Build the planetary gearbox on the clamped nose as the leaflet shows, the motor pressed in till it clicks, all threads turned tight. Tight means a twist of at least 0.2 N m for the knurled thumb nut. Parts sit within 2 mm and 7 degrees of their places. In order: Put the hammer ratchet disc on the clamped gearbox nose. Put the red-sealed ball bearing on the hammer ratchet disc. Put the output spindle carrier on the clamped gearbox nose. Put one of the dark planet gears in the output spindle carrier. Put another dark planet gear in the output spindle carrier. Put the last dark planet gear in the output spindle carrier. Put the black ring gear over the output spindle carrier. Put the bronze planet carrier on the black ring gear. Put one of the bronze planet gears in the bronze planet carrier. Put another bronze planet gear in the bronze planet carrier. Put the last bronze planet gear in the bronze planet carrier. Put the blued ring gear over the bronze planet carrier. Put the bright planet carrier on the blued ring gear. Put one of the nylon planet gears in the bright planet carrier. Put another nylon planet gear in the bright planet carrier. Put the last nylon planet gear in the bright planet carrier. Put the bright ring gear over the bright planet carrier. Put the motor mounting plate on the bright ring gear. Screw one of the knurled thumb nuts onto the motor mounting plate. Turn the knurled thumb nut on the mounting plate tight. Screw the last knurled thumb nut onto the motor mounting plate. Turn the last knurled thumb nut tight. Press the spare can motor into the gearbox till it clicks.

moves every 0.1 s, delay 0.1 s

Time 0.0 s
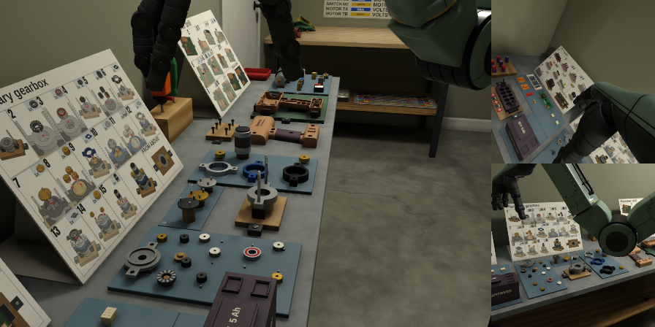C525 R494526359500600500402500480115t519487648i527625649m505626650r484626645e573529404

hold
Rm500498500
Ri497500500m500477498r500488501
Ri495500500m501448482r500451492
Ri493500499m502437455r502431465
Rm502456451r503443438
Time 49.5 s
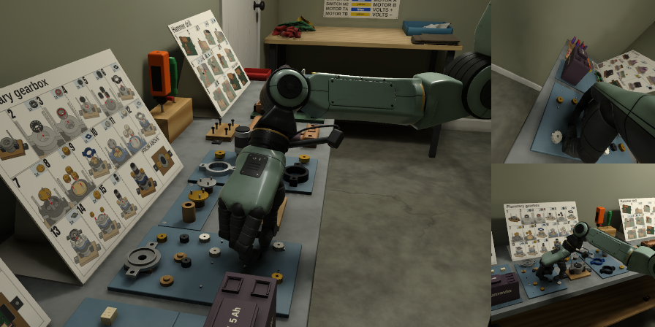C525 R504608396497600495453494412010t522535629i523577631m508552588r487549577e600551439

hold
hold
R491489499500501500500r500500501
R481480497500503500500
R469481494500506500500
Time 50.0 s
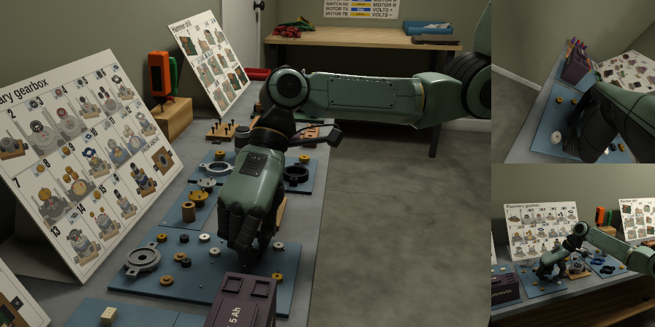C525 R501604395497600495452494412010t522536629i523577631m508553589r487548580e597550438

R460489492500507500500
R456495491500508500500
R458500491500508501500
R468505493500506501500
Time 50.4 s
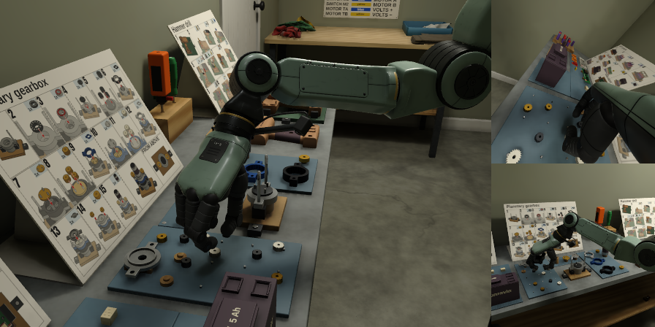C525 R484600392497600495443494418010t522536629i523577631m508553589r487548580e582543435

R479507496500504501500
R490505499
hold
hold
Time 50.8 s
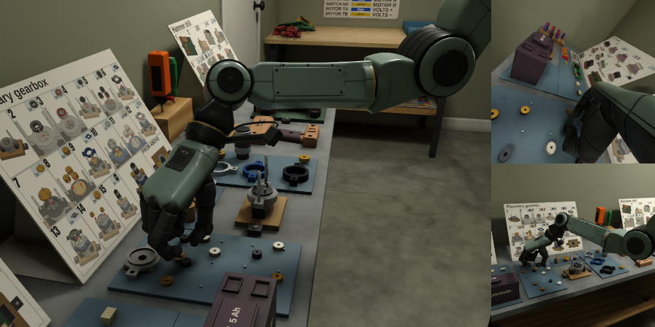C525 R476603391497600495439494421010t522536629i523577631m508553589r487548580e577540434

hold
R500507500
R500513499
R500513499
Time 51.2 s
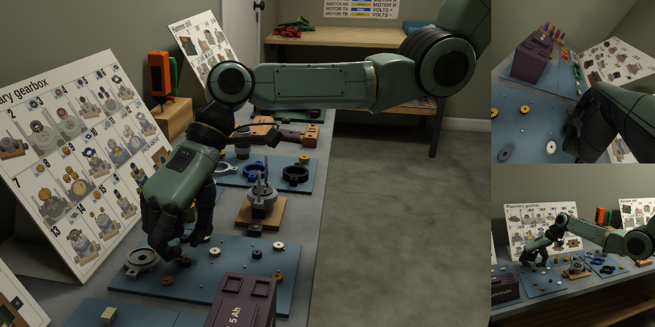C525 R476605391496600495439494421010t522536629i523577631m508553589r487548580e577540434

R500510500
R500506500
hold
hold
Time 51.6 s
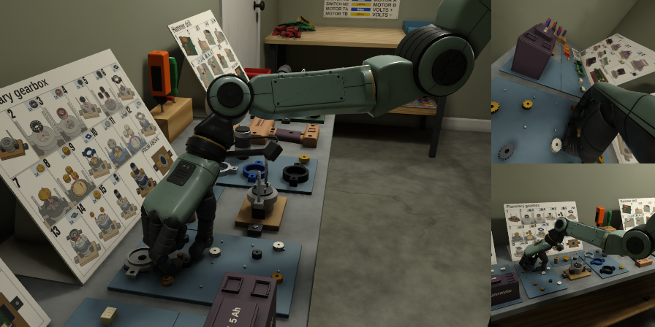C525 R476608391496600495439494421010t522536629i523577631m508553589r487548580e576540434

Rt500501499i500497499
Rt500505500i501494500
Rt500504500
Rt500503500i501495500
Ri500494500
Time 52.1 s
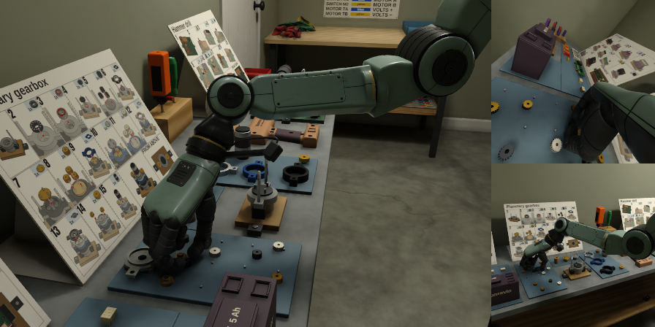C525 R476608391496600495439494421003t522540629i524571631m508553589r487548580e576540434

Rt500502500i500495500
Rt500503500i501495500
Rt500500499i500498499
Rt501502498i501497497m500500499r500500498
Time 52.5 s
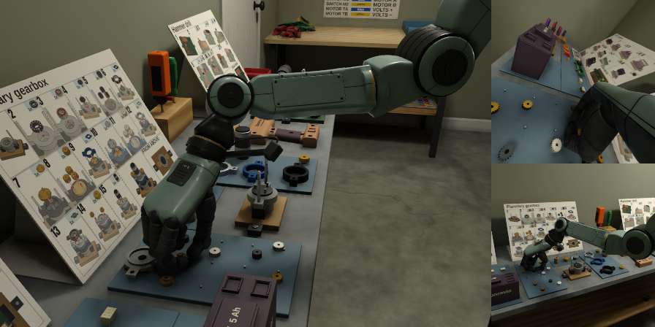C525 R476608391496600495439494421000t522540629i525567632m508553589r487548580e576540434

Rt501504497i501495496m500500496r500500496
R500498500i501496498
R500490500t500506498m500500496r500500496
R500483500m500500496r500500497
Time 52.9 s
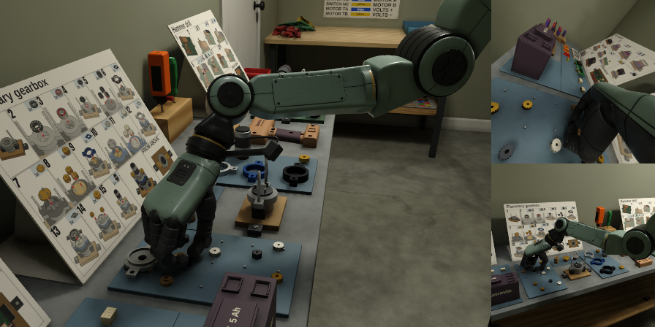C525 R476607391496600495439494421000t522540629i525566631m508553585r487548575e576540434

R501487500i500495498m500500496r500500497
Rt501505498m500500496r500501497
hold
R499500500i501495497m500500497r500501497
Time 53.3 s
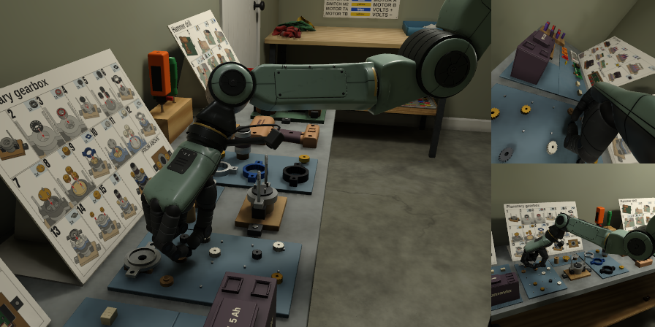C525 R476603391496600495439494421000t522540629i525566631m508553580r487549572e577541434

Rm500500497r500501497
hold
R503492504500501500500m500501498r500501498
R507479510500502500500
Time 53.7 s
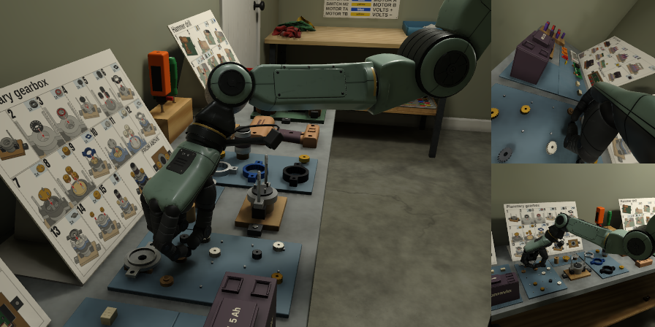C525 R476602391496600495439494421001t522540629i525566631m508553577r487550568e578541434

R514471519500502500500
R520469528500503500500
R524472533500504499500
R527477536500504499500
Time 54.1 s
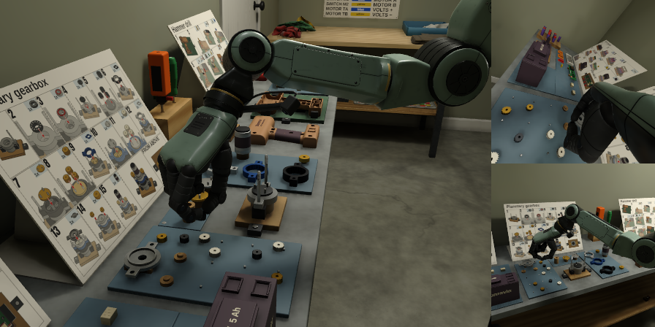C525 R484589402495600495435493424001t522540629i525566631m508554576r487551568e587546439

R528481537500504499500
R528484538500505499500
R529489539500505499500
R530495540500505498500
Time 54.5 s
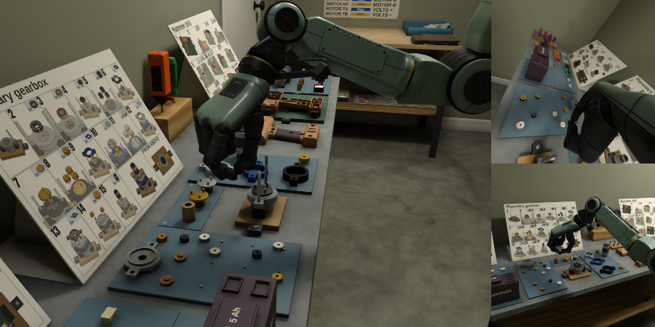C525 R496582419494600495429492430001t522540629i525566631m508554576r487551568e600551443

R529505539500504498500
R526518536501504499500
R520527527501503499500
R511529514500502499500
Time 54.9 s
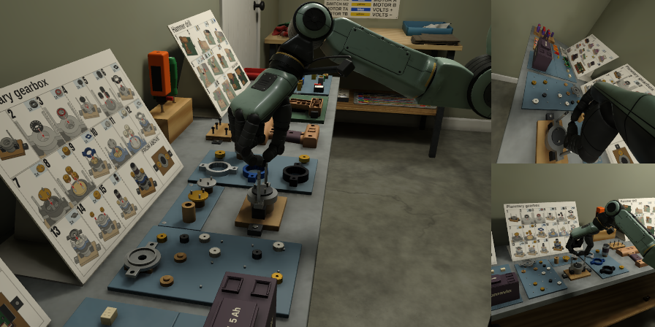C525 R508588434495600495425493434001t522540629i525566631m508554576r487551568e612554446

R504522505
R501510501
hold
R500500500
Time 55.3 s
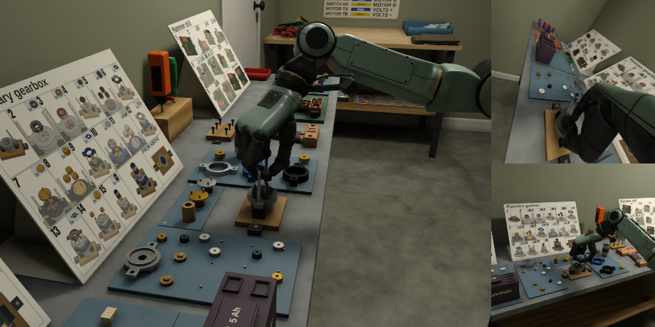C525 R509594435495600495425493434001t522540629i525566631m508554576r487551568e614555445

hold
R500501500
R500502500
R500504500
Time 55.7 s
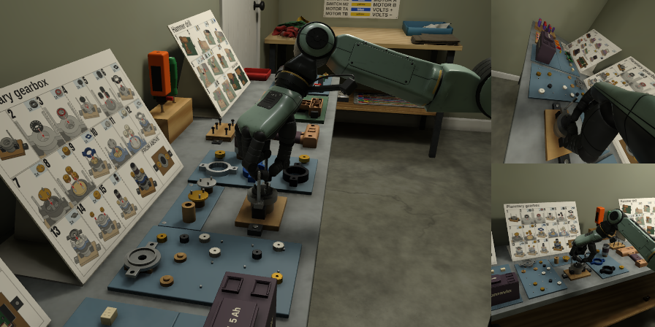C525 R509594435495600495425493434001t522540629i525566631m508554576r487551568e614555445

R500504500
R500503500
hold
hold
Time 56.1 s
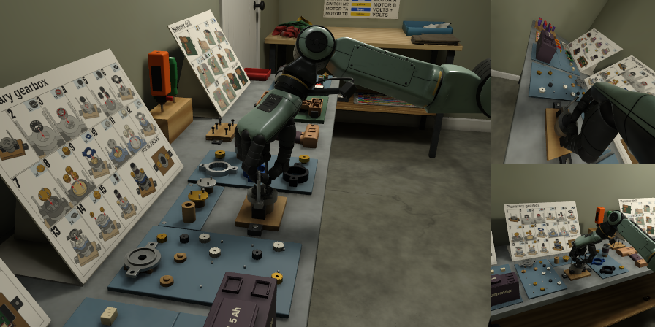C525 R509595435495600495425493434001t522540629i525566631m508554576r487551568e614555445

hold
R500503500
R500506500
hold
hold
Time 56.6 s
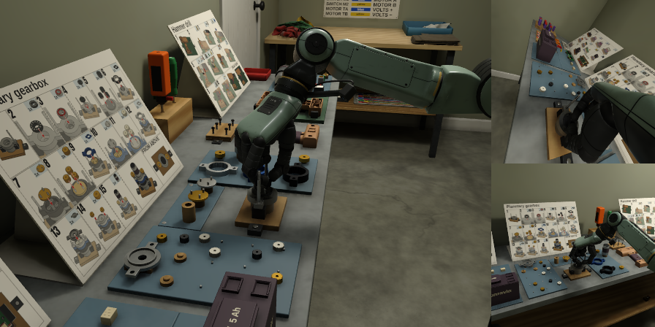C525 R509597435495600495425493434001t522540629i525566631m508554576r487551568e614555445

hold
Rt500503499i500498499
Rt500501500i500499500
Rt500499500i500501500
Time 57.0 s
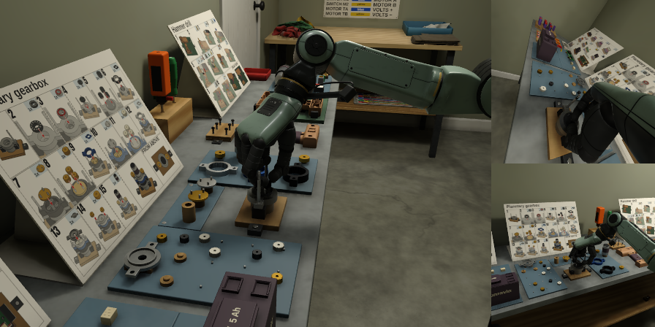C525 R509597435495600495425493434001t522540629i525566631m508554576r487551568e614555445

hold
Rt500498500i500502500
Rt500496500i499507500m500499505r500499505
Rt500498499m500498509r500499506
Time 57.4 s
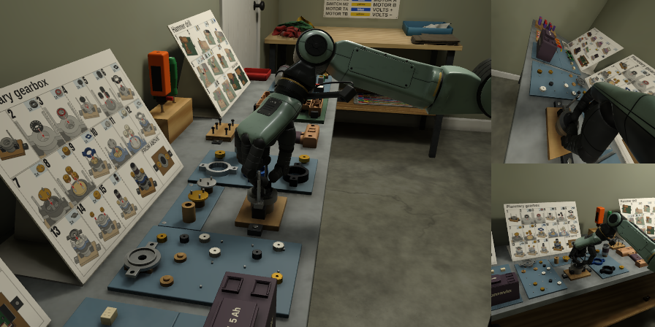C525 R509597435495600495425493434003t522539629i525568631m508554576r487551568e614555445

Rt500500499i499504499m500498509r500499507
Rt500503500m500500507r500499506
Rm500501505r500499505
Rm500500503r500499504
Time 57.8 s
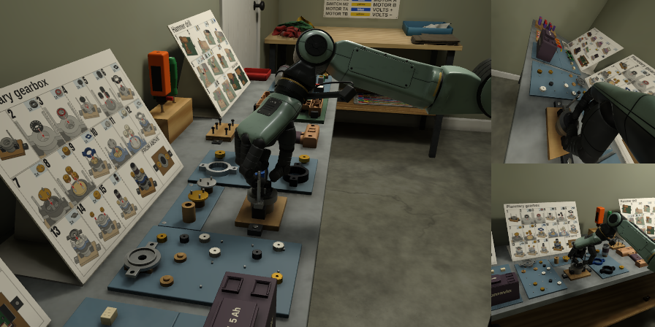C525 R509597435495600495425493434005t522539629i524574630m508552587r487549577e614555445

Rm499500502r500500502
hold
hold
R500486500t500496500i500503500
R500472498
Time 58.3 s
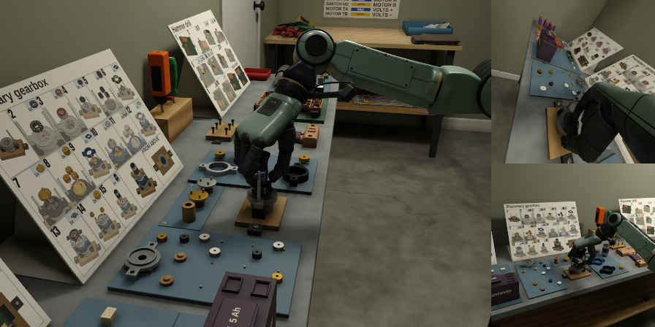C525 R509597435495600495425493434004t522540629i524574630m508552590r487548580e614555445

R499468491500504500500
R498472482500508500500
R496484471500512500500
R495497465500515500500
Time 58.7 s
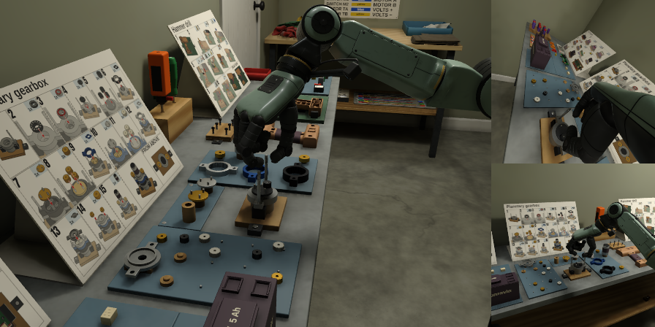C525 R508584429495600496419493441009t522536629i524577630m507552590r487548580e614555444

R495507462500516500500
R496512462500516500500
R495516462500516500500
R495519463500516500500
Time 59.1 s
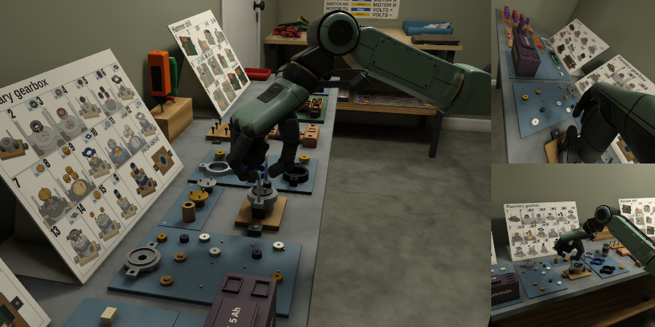C525 R506587413495600498407494463009t522536629i524577631m507552590r487548580e617555440

R495524464500516501500
R496529466500515501500
R497528476500510501500
R498523487500505501500
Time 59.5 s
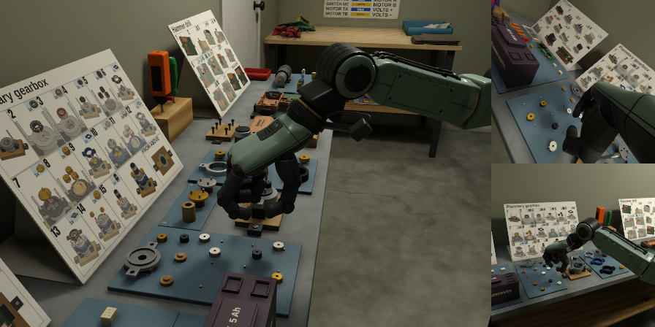C525 R503598398494600499401494484009t522536629i524577631m507552590r487548580e615555437

R500514495
hold
R501501500
hold
